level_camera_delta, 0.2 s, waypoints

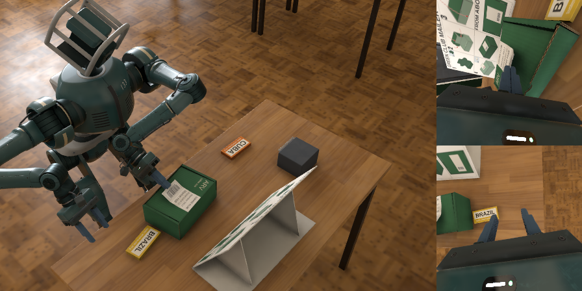R -353 1141 810, 49 82 -29, -51 0 -86, 50. L -175 1209 1048, 72 54 -45, -45 84 29, 0. Base. Camera 1331, 0 70 72, 100 0 0

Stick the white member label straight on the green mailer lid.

L496511502500500500514 B500500500
